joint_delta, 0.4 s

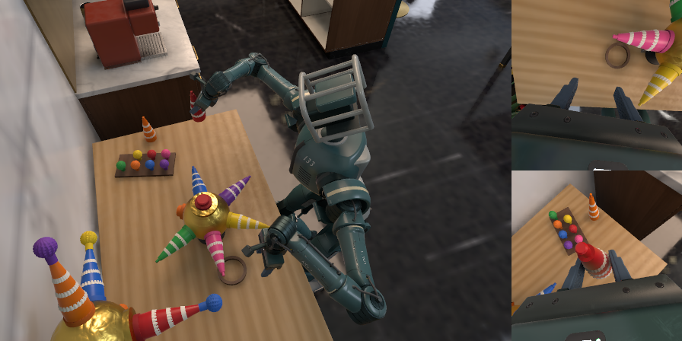R joints 98 63 -71 116 -114 106 -111, 481 -346 309, 51 -32 -80, -46 -89 7, 43. L joints 102 85 -70 130 101 -103 46, 335 337 269, 25 0 -97, 0 -100 0, 66. Torso joints 335. Base. Camera 420 747 1334, -10 -58 -81, -98 18 -1

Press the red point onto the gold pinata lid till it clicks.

R500500500501500500500496 B500500638
